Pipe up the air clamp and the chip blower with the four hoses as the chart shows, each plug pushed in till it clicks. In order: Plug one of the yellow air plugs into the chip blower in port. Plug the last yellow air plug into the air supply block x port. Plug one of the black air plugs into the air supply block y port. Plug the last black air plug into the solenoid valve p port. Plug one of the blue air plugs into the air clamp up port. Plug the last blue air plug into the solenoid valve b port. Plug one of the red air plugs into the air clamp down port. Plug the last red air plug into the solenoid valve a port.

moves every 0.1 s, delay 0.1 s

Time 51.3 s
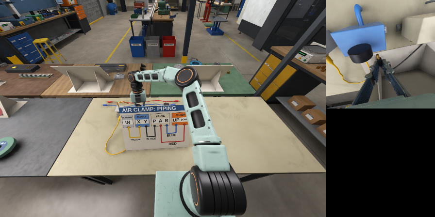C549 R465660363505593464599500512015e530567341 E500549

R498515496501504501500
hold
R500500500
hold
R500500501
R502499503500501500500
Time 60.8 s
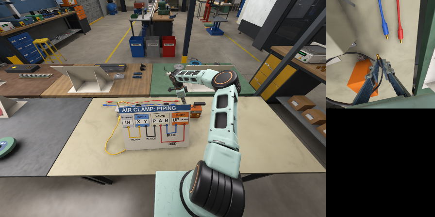C549 R549669405535594500499501600014e568569337 E500549

R500512500
hold
hold
hold
hold
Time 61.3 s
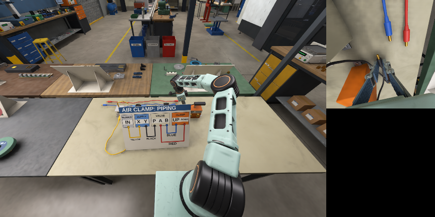C549 R550676405535594501498500600014e569573337 E500549

hold
hold
hold
hold
hold
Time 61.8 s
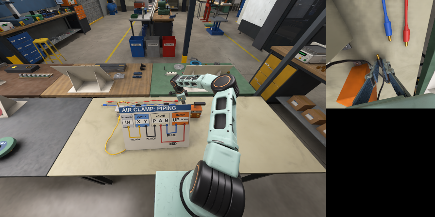C549 R550676405535594501498500600014e569573337 E500549

hold
hold
hold
hold
R499484500
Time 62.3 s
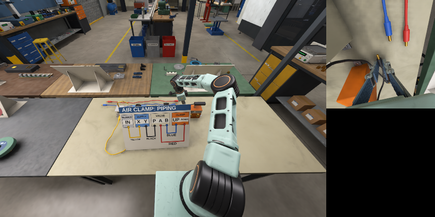C549 R550676405535594501498500600014e569573337 E500549

R495467500500502500500
R483457498500506500500
R471457495499510500500e482484502
R460458493498515500500e474489505
R453462491497518500500e465494508
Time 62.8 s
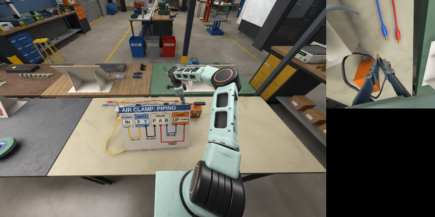C549 R541657404534594497509500600014e562563337 E500549

R449466489497518499500e460496508
R447468488498519500500e460499508
R448471488498519500500
R448473487497519500500
R445474485498520501500
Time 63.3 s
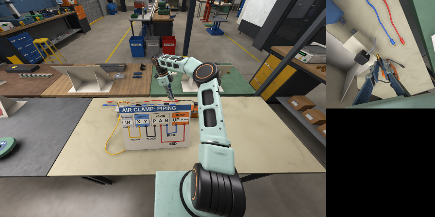C549 R516640398531594483540504591014e545562340 E500549

R444476483498521501500
R447480481498521501500
R447487479498522501500e471507499
R455499476498522502500
R464512474498521502500
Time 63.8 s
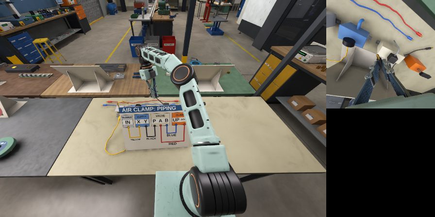C549 R483628387518593468576508565014e524564339 E500549

R472527470498522503500
R476539467499523503500
R480547467499523503500e533505504
R484550472499522503500e530511504
R487551479500520503500e523513504
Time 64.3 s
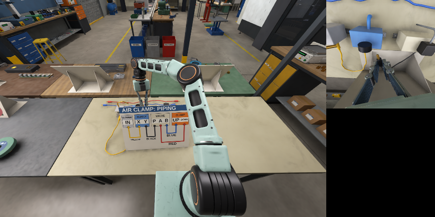C549 R470644371502592462594511532014e533564341 E500549

R490546486501517503500e518512503
R492537491502513503500e513511503
R495528494502510502500
R498515498
hold
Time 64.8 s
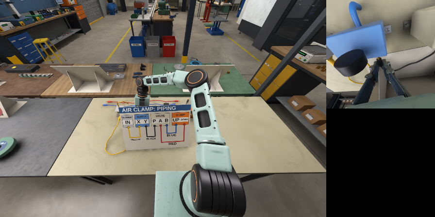C549 R464666363487593465599515504014e541570342 E500549

R500501500500500500500
hold
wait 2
R502500503
R503500506
R502500506
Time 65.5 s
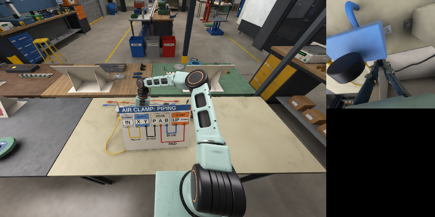C549 R464668363487593465599515503014e542571342 E500549

R500500506
R499500507501500500500
R500500508503500500500
R500500512505501500500
R500500514505501500500
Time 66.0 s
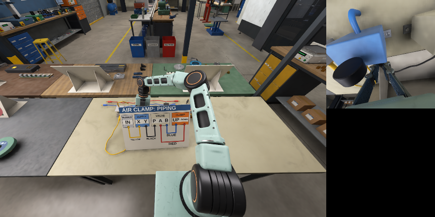C549 R464668367487593466599515503014e541571343 E500549

R500500515505501500500
R500500519
R500500519
R500501517505501501500
hold
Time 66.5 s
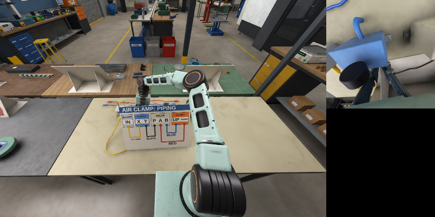C549 R464668370487594469599515503015e539571343 E500549

hold
R501501502
R501501494
R501501493e507496499
R501501493499500499500
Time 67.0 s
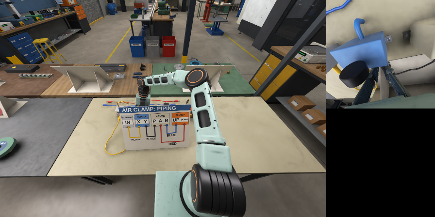C549 R464667369485595474599516503015e542568341 E500549

hold
hold
R500501496499500500515
R500500497499500500513
R500500499500500500500
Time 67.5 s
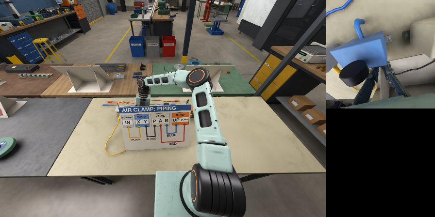C549 R464667369486595473599516503016e542568341 E500549

R500499503
hold
R500498501
R501488502
R503475504
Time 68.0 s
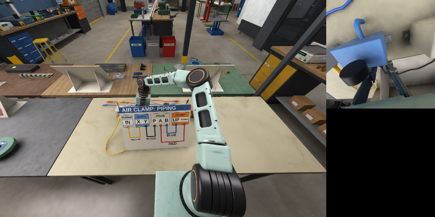C549 R464667369486595473599516503028e542568342 E500549

R510465506501501500500
R517460508502502499500e515476491
R525457514502504499500e518477490
R532457520503505498500e518476488
R537461525504505498500e517478488
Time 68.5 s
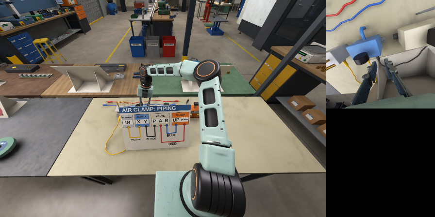C549 R473646375486596478599514499028e550554336 E500549

R541466529504506497500e516483489
R546479531504506497500e517490491
R549492531505506497500e518496494
R551501531505507496500e518500495
R552508530505507496500
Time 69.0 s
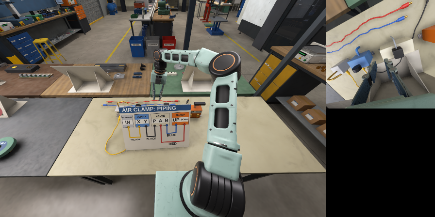C549 R498633392488599488599510488028e560549332 E500549

R552513529505507496500
R552515528505507496500
R552516528506506496500e516510499
R551517528506506496500e515513501
R551518527505506496500e511513502
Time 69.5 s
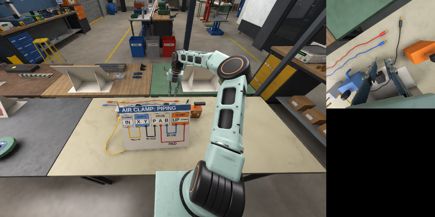C549 R524640407494600497597506477028e567553331 E500549

R551518527505506496500e509514503
R550518527505506496500e507517504
R546516525505506496500e505518505
R537513520504505496500
R527510515503503497500
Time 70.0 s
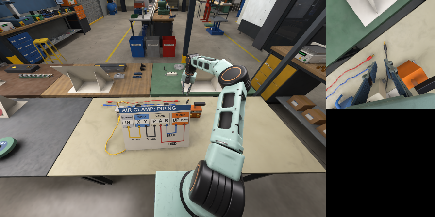C549 R554650422501600507594501466028e572564334 E500549

R513505508502502498500
hold
hold
hold
hold
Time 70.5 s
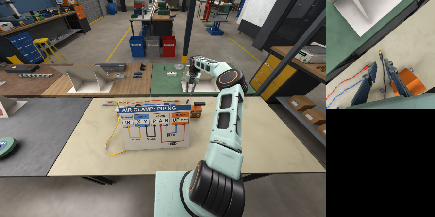C549 R559652426504600509593500463028e572565335 E500549

R500514501
R501529501501502500500
R501538501501503500500
R502540500500503500500
R501536500500502500500e501522504
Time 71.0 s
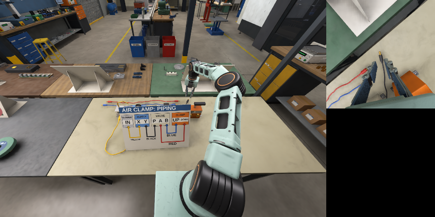C549 R559665426504600509592500460028e571572337 E500549

R501529501
R501521501
R500515501
R500508500
hold
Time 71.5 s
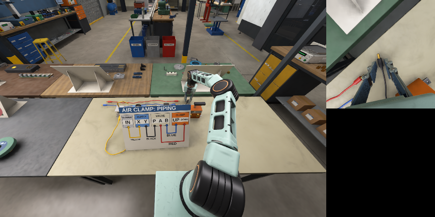C549 R560678426504600509591500459028e571579338 E500549

hold
R500501500500500500472
hold
hold
hold
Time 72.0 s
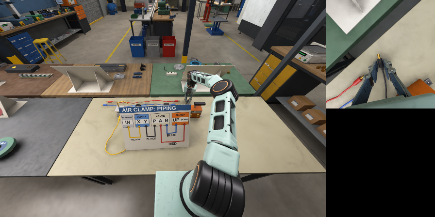C549 R560678426504600509591500459015e571579338 E500549

hold
hold
R505499497500507500500
R511497494500513500500
R515495491500519500500
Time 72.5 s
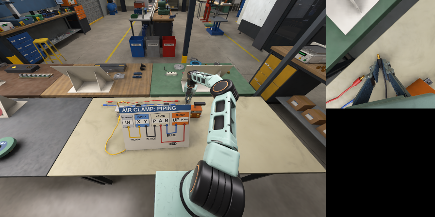C549 R561678425504600509589500455014e572579337 E500549

R518495487500524500500
R518496485500525500500
R518498484500525500500e511488492
R516500482500526500500e511489492
R513502481500525500500e509489493
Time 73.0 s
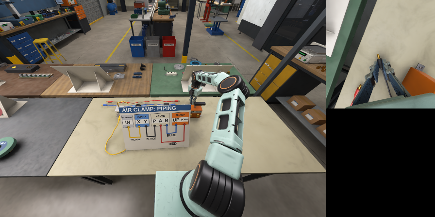C549 R570676419508599507563500422014e577571334 E500549

R511502481500524500500
R509503481499522500500
R507503485499517500500
R504503490500512500515
R502501495500506500513
